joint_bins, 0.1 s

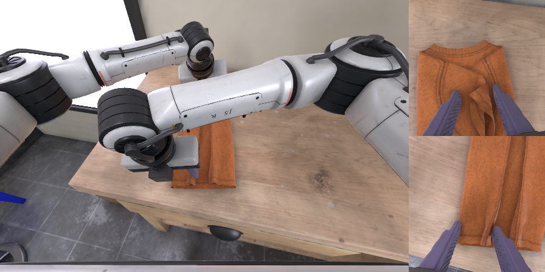R joints 90 -4 -92 104 -99 99 107, 338 56 189, 21 -14 -97, 0 -99 14, 55. L joints 85 8 -87 68 66 -71 -115, 638 -14 192, 43 -13 -90, 0 -99 14, 55. Torso joints 349. Base. Head 0 52. Camera 145 0 590, 62 0 -79, 0 -100 0

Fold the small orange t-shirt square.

128 129 128 129 128 128 128 110 128 127 128 127 128 128 128 110 128 128 128 128 128 128
